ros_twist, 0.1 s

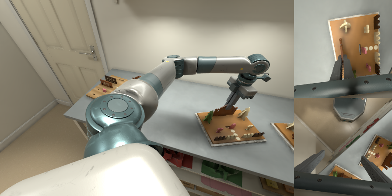R 601 -25 300, 0 0 -100, 0 100 0, 128. L 676 348 102, 0 0 -100, -26 -96 0, 5. Base. Head 69 43. Camera 87 79 604, 26 68 -68, 93 -36 0

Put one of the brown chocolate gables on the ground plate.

right_twist: {linear: {x: 0.000, y: 0.000, z: 0.000}, angular: {x: 0.00, y: 0.00, z: 0.00}}
right_gripper: {position: 0.128}
left_twist: {linear: {x: -0.002, y: -0.002, z: -0.016}, angular: {x: 0.00, y: 0.00, z: 0.00}}
left_gripper: {position: 0.000}
cmd_vel: {linear: {x: 0.000, y: 0.000}, angular: {z: 0.00}}
head: {pan: 0.00, tilt: 0.00}
